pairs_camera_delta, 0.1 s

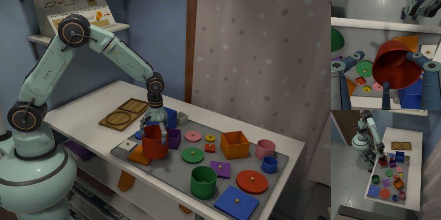R -36 110 1180, 2 87 50, -46 -43 78, 104, tips 0 -62 146, 50 31 147, -51 31 147. Base. Camera 862, -2 -86 -51

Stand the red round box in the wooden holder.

position x=-36 y=-25 z=+33 rotation rx=+0.3 ry=+4.9 rz=+3.4 grip=+32 thumb thumb_x=+0 thumb_y=+0 thumb_z=+0 index index_x=+26 index_y=+4 index_z=-6 middle middle_x=-25 middle_y=+4 middle_z=-6 | base forward=+0 left=+0 turn_left=+0.0
